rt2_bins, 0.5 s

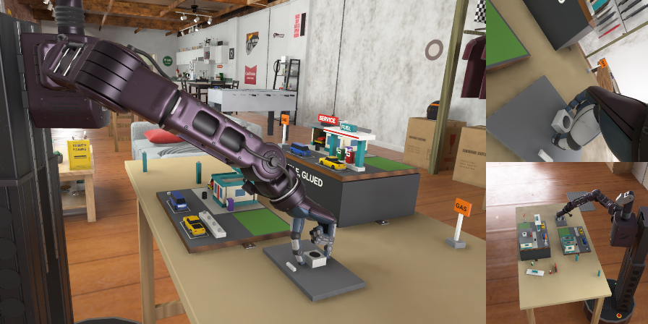R 562 -441 872, 7 -25 -96, 96 27 0, 27, tips 12 12 104, 13 66 105, 6 37 57, -9 35 50, -19 34 45. Base. Camera 338 -983 1187, 16 96 -25, 99 -15 3

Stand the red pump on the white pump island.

0 128 128 142 128 128 128 173 128 128 128 128 127 128 128 128 130 128 127 131 129 128 130 128 128 128
